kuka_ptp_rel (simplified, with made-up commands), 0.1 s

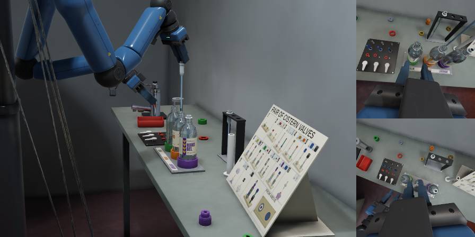R joints -34 23 116 -2 -109 3, 519 68 1210, 44 25 -87, 50 -87 0, 15. L joints -11 -27 128 -6 -57 8, 424 169 1039, 70 -5 -71, -7 -100 0, 32. Torso joints 845. Base. Camera 49 -1603 1383, 26 94 -23, 97 -26 2

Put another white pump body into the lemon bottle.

R: GRIP(9.5)
